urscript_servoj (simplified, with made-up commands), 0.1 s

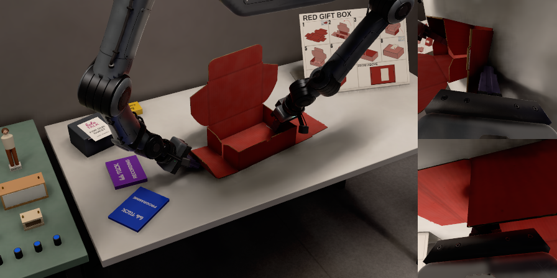R joints 15 39 -99 83 24 -36 68, 262 -187 20, 47 11 -87, -24 97 0, 7. L joints -20 32 -33 74 -33 7 73, 166 142 31, 19 -71 -67, -17 65 -74, 0. Torso joints 688. Base. Camera -1036 553 1045, 76 -29 -59, -36 -93 -1
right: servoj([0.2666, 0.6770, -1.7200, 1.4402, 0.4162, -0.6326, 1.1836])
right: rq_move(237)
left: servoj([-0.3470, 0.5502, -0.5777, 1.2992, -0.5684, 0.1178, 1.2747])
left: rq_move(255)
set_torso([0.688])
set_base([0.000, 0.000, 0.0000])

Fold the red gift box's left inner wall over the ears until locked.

right: servoj([0.2624, 0.6604, -1.7223, 1.4046, 0.4176, -0.6032, 1.1913])
right: rq_move(244)
left: servoj([-0.3770, 0.5565, -0.5645, 1.3898, -0.5624, 0.0665, 1.3021])
left: rq_move(146)
set_torso([0.687])
set_base([0.000, 0.000, -0.0001])
